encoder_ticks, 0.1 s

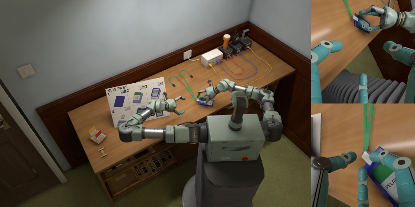R joints 72 17 -84 82 -109 53 -31, 574 100 41, 17 68 -72, -19 -69 -70, 27, tips 0 -22 146, 19 11 146, -19 10 146. L joints 45 93 -55 134 -83 30 -32, 402 261 169, 50 -67 -54, 33 -43 84, 81, tips 0 48 147, 42 -24 147, -42 -24 147. Torso joints 293. Base. Camera -813 340 1569, 66 5 -75, 0 -100 -7
2866,2244,1096,2976,803,2648,1701,27,0,-22,146,19,11,146,-19,10,146,2556,3101,1424,3574,1105,2392,1681,81,0,48,147,42,-24,147,-42,-24,147,293,0,0,2048

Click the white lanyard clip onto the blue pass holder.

2866,2244,1096,2975,803,2647,1701,26,0,-20,146,17,10,146,-17,9,147,2556,3101,1424,3574,1105,2392,1681,80,0,48,147,42,-24,147,-42,-24,147,293,0,0,2048
